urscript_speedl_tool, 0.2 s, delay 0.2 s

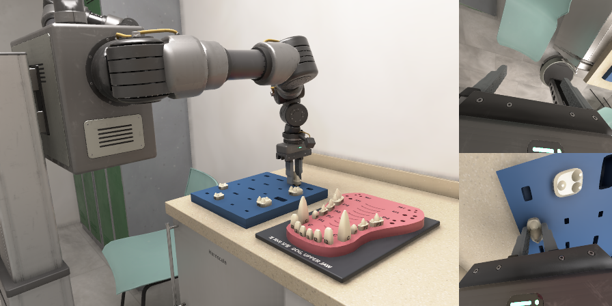R 188 356 1100, 0 100 0, -80 0 -60, 25. L -360 132 1416, 0 100 0, 65 0 -76, 110. Base. Camera 400, -1 23 97, 100 5 0

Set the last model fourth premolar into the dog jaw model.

speedl(in_tool([0.059, 0.012, -0.111, 0.01, 0.00, -0.38]), a=5) # right
rq_move(255) # right
speedl(in_tool([0.000, 0.000, 0.000, 0.00, 0.00, 0.00]), a=5) # left
rq_move(0) # left
set_base([0.000, 0.000, 0.00])
